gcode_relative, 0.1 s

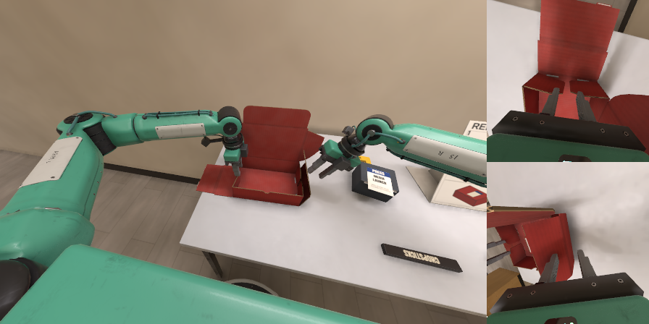R 550 -159 112, -1 41 -91, 5 -91 -41, 39. L 538 123 79, 1 -11 -99, 100 3 0, 35. Base. Camera 131 16 547, 68 15 -72, 21 -98 0

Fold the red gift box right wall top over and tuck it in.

T1 G91 G1 X0.1 Y10.9 Z-5.9 A1.1 B-0.8 C-0.4 S53.6
T2 G91 G1 X0.0 Y0.0 Z0.0 A0.0 B0.0 C0.0 S36.9
